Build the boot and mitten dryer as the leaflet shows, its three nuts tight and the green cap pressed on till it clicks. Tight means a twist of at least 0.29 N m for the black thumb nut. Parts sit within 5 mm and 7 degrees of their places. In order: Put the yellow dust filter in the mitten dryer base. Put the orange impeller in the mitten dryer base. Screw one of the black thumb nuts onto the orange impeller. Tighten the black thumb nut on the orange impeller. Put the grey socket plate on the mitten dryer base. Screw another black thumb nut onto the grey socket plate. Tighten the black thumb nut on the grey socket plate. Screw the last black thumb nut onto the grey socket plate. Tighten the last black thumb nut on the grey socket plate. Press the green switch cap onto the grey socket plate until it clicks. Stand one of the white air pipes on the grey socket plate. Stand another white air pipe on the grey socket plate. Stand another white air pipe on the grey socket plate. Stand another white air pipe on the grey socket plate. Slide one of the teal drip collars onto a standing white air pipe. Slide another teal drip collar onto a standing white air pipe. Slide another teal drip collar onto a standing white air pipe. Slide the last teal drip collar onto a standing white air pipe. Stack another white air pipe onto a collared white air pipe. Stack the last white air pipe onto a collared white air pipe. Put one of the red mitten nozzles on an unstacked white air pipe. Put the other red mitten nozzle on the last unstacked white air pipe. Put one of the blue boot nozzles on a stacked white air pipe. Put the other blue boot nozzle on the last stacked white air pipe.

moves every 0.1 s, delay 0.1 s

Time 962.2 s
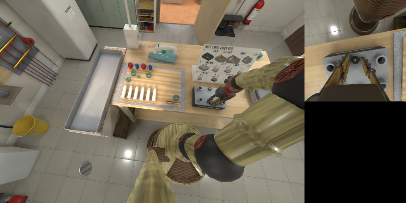C568 R611679323500600500403500526040e564533268

R500499499500500500490
R499499499500500500490
hold
hold
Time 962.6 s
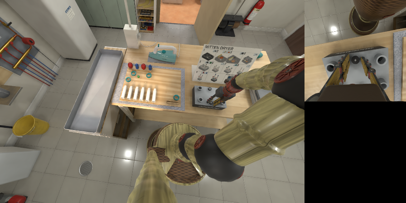C568 R611679323500600500403500526038e564533268

R499499499500499500461
R500499499
hold
hold
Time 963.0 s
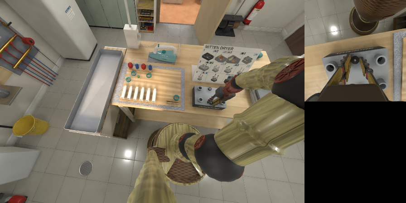C568 R611679323500600500403500525031e564533268

hold
hold
hold
hold
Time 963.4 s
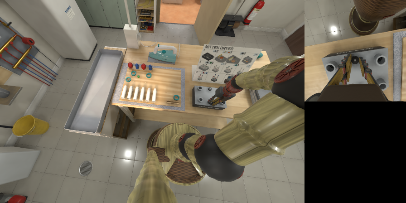C568 R611679323500600500403500525025e564533268

hold
hold
R500500499500502500500
R500502499500504500500
R500502499500508500500
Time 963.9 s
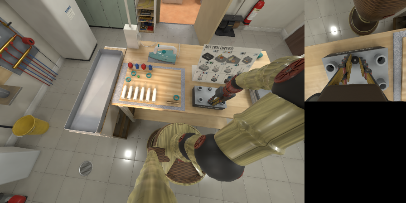C568 R611679323500600500404500527025e564533269

R500503498500512500500
R500503498500513500500
R500503498500511500500
R499503498500509500500
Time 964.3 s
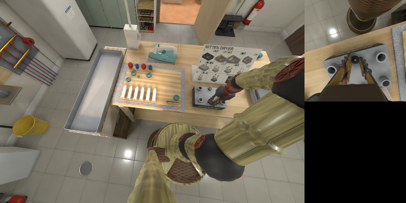C568 R611679323500600500408500538025e564533269

R499503498500507500500
R499503498500506500500
R499503498500506500500
hold
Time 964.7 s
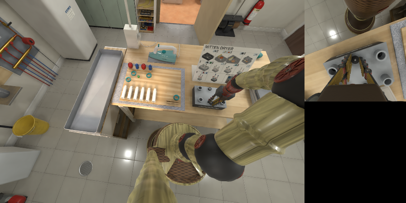C568 R611679323500600500410500543025e564534269

hold
R499501498
R499500498500503500516
hold
hold
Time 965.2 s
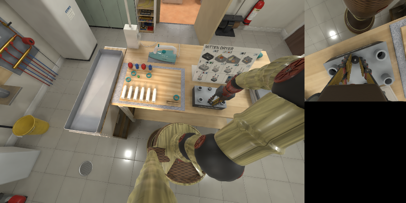C568 R611679323500600500410500544025e564533268

hold
hold
R499500498
hold
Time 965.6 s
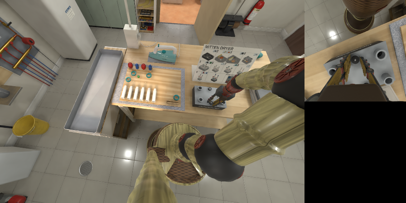C568 R611679323500600500411500545040e564533268

hold
hold
hold
R499490498500500500494
R498481499
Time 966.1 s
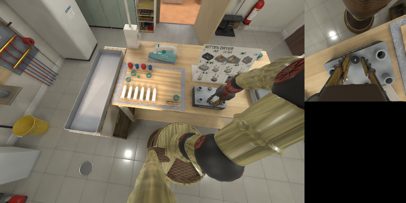C568 R611678323500600500411500546041e563533268

R491475503501498500500
R482477507500495500500
R474483512500489500500
R469489515500483500500
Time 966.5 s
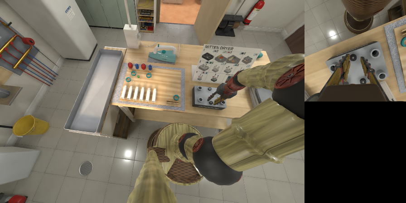C568 R607670325501600500409500542035e558530264

R470494514500480500500
R474496511500480500500
R478497509500479501500
R480497508500479501500
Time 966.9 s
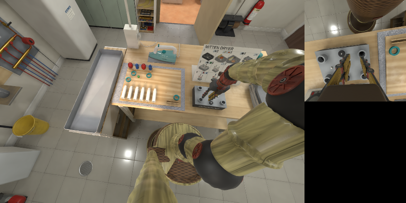C568 R597668330501600500402501519035e555530263

R481497508500479501500
R481498508501479501500
R480499509501479501500
R480499509500480501500
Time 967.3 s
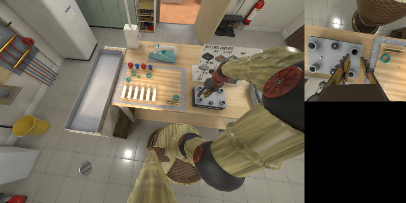C568 R588668334501600500401501486035e553530263

R480499509500480501500
R481499508500480501500
R481499508500479500500
R481499508500479500500
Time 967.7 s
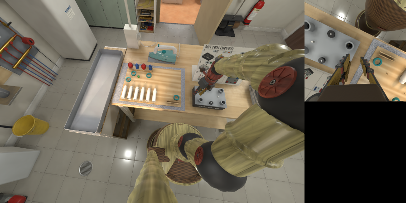C568 R580668338501600500409500459035e551530264

R481499508501479501500
R481499508501480501500
R481499508500480501500
R480500509500480500500
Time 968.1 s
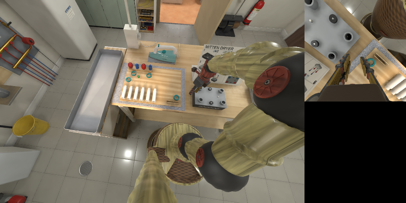C568 R573668341501600500422501437035e551530265

R481500509500479501500
R481500508500479501500
R481499508500479501500
R481499508501480500500
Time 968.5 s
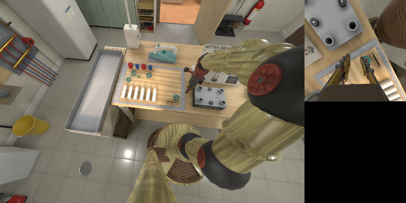C568 R565668345501600500444500417035e549530268

R481499509501480500500
R481499508500480501500
R481500508500479501500
R482500509500479501500
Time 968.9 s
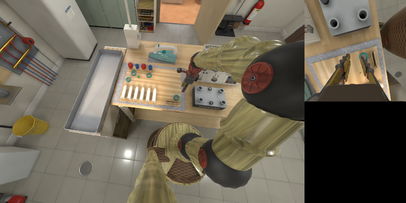C568 R557668349501600500469500405035e548531270

R482499509500479501500
R482499508500480501500
R481499508500480500500
R481500508501480500500
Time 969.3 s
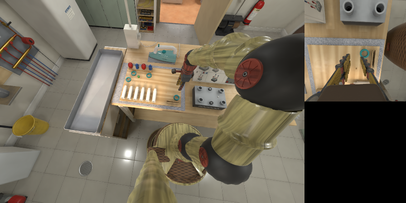C568 R550669353500600500498500400035e546531273

R481499509501479501500
R482499508500479501500
R482499508500480501500
R482500508500480501500
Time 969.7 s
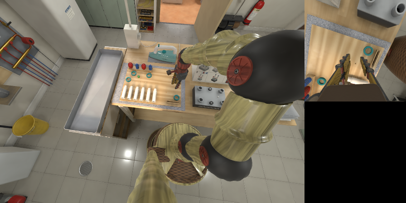C568 R541669357501600500530500405035e544533277

R482500508500479501500
R481499509500479500500
R481499508500480500500
R481499508500480501500
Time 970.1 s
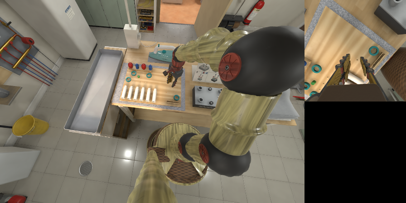C568 R533670361501600500556499417035e541534281

R482499508501479501500
R482499509501479501500
R482499508500480500500
R482499509500480500500
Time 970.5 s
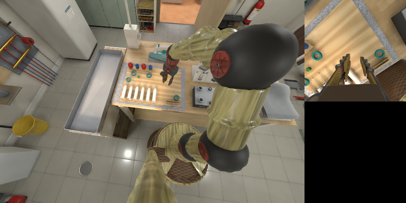C568 R527670364500600500575500434035e539535283

R482499508500479501500
R481499509501479501500
R481499508500480501500
R481499508500480500500
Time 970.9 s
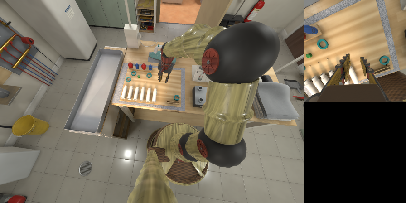C568 R519670368500600500591500458035e536536287

R482499509500479500500
R482500508500479501500
R482499508501480501500
R482499508501480501500
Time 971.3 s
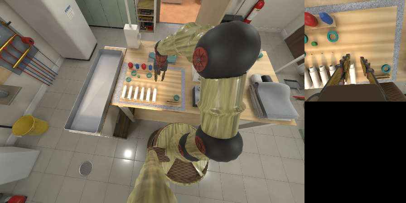C568 R511670372501600500599499486035e533538291

R481499508501479500500
R481499509500479500500
R481499509500480500500
R482499509500480501500
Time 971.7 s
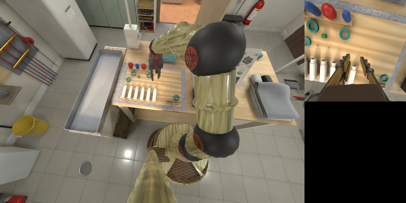C568 R502671376501600500598499519035e529541295

R482499508500479501500
R483499507500480501500
R489499504500488500500
hold
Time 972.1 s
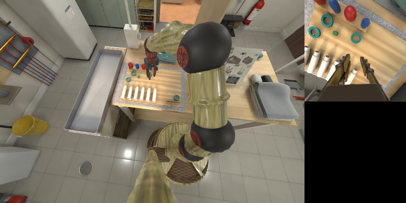C568 R495671380500600500589500545035e525543298

hold
R501498499501500501500
R501498499
hold
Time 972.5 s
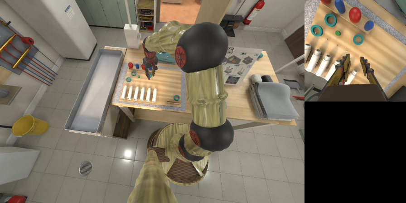C568 R494671380500600500589500546035e525543298

R497498501500496500500
R489499504500488500500
R483500507500482500500
R481501508500479500500
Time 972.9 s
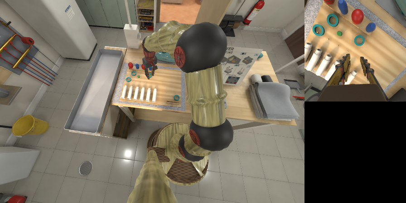C568 R493671381500600500586500552035e524543299

R482500509500479500500
R482500509500479500500
R481500509501479501500
R481501508500479501500
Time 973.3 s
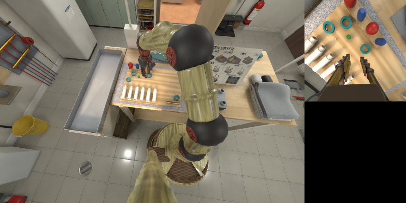C568 R485672385501600500567500574035e520546303

R479502510500480501500
R475504511500480500500
R472507513501482500500
R471511513501486500500
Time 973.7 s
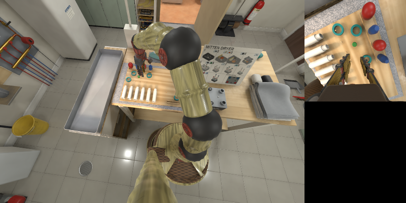C568 R474674390501600499540500592035e514552309

R477515511501491501500
R487517506
R496513502501499501500
hold
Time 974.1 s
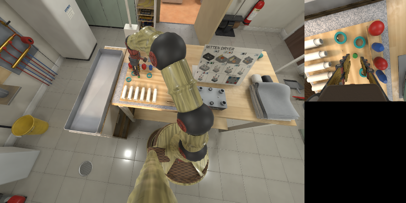C568 R467681394501600500530500595035e510558313

hold
hold
hold
hold
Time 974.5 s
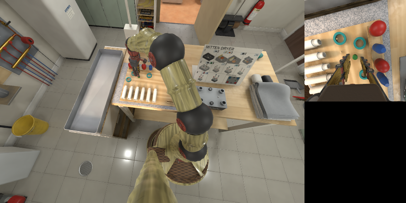C568 R466682394500600500530500595035e509558313

hold
R502498499
hold
hold
hold
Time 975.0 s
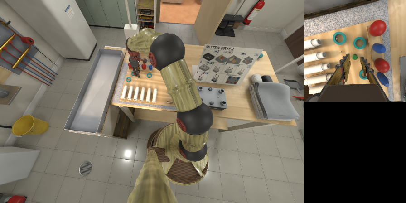C568 R467682394500600500530500595035e509558313

R503507498
R504516497
R503522497
R501518498
R501510499
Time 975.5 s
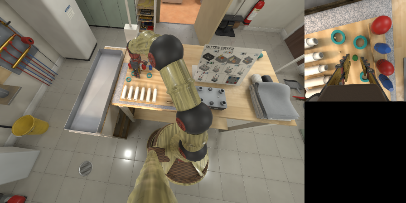C568 R467687394500600500530500595035e509560315

hold
hold
R501498498500500500465
hold
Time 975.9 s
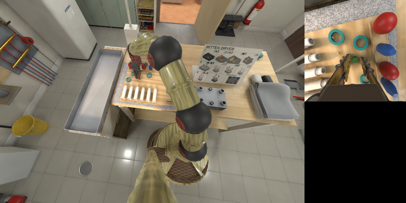C568 R467690393500600500530500595035e508562315

hold
hold
hold
hold
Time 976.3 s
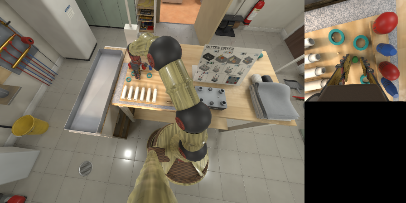C568 R467691393500600500530500595029e508562315

hold
R501498499
hold
hold
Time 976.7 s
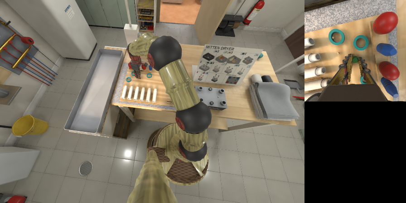C568 R467690393500600500530500595020e508562316

hold
hold
R501489499
R503480498
R511474496
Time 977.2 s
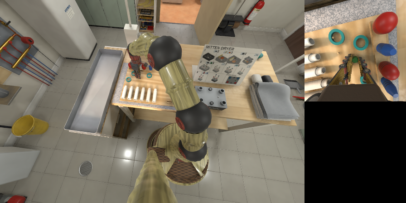C568 R467688393500600500530500595020e509560314

R522476491
R536478487
R547481483
R553485481
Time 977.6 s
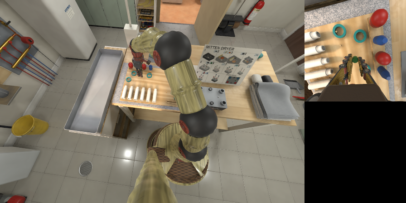C568 R477680390500600501530499596020e517551308

R554488480
R554491480
R555492480
R555492480
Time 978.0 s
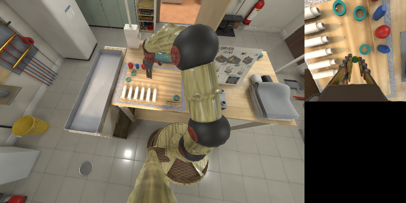C568 R495676383499600501530499596020e525545302

R556492480
R556493480
R556493480
R555493480
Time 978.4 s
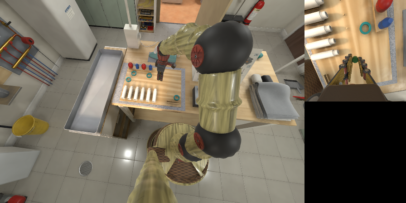C568 R520673375499600501530500595020e537539292

R555493480499501499500
R555493480
R555493480
R555493480500500499500
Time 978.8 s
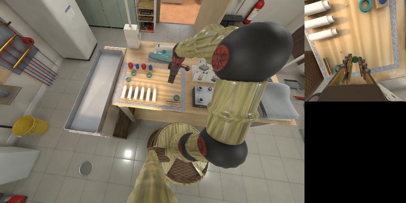C568 R541671367499600500531500595020e545535284

R556493480
R556493480
R556494480
R556493480
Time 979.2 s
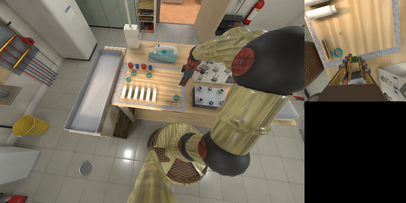C568 R560669360499600501531500595020e550533279

R556493480
R555493480
R555494480
R556494480500501499500
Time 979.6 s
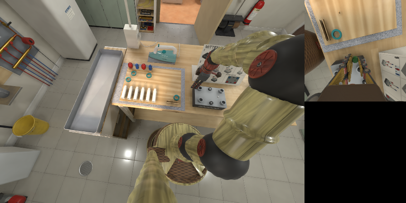C568 R584667351499600501531500595020e556532274

R556494481
R556494481
R555496481
R554498481
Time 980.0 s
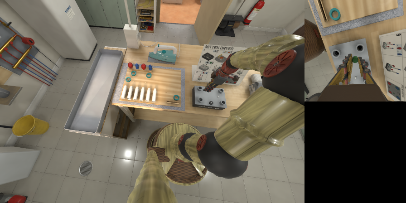C568 R606665344498600501531500595020e563533273

R552501481
R544506484
R534510488
R519514493
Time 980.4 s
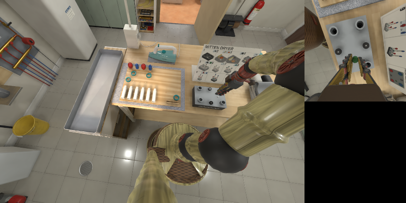C568 R624666337498600501531500595020e569534274

R508514497
R501509499
hold
R499499499
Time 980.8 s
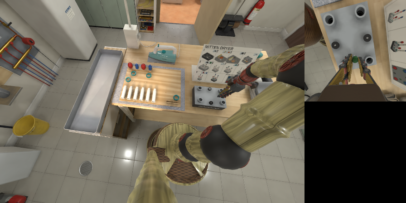C568 R629672336499600500531500595020e573536276

hold
hold
hold
hold
R498498499
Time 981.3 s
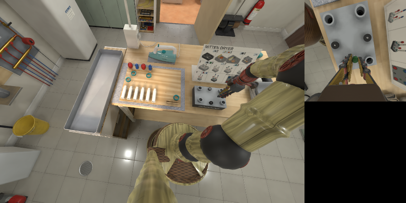C568 R629672336500600501531500595020e573536276

R497498499
hold
hold
hold
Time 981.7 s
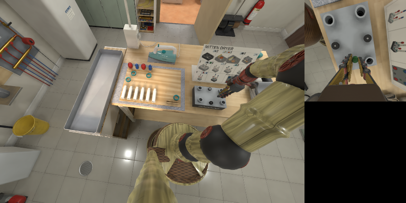C568 R629672336500600500531500595020e573536276

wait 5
R499504498
R499510498
R499513498
R499510499500501499500
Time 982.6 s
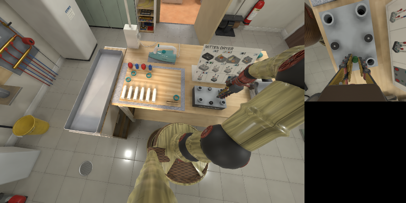C568 R629675335499600500531500595020e574538278

R499505499
hold
hold
hold
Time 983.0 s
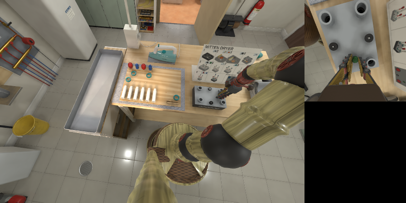C568 R629676336500600501532499595020e575538278

R500505499
R500507499
R500504499
hold
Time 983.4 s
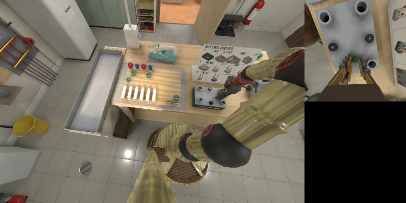C568 R629678336500600500532500595020e575538279

hold
R501499499
R501497499
hold
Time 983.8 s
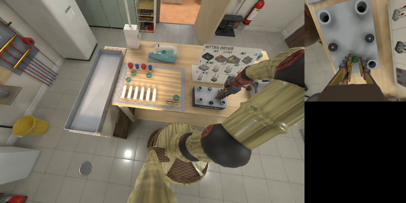C568 R629678336500600500532500595020e575538279

hold
hold
R501498499500499500515
hold
R501499499
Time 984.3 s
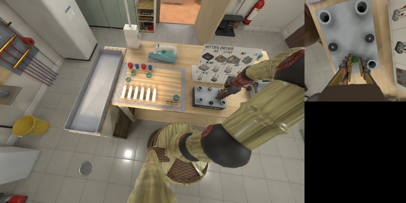C568 R629678335500600501532500595020e575538278

hold
hold
R500498499
hold
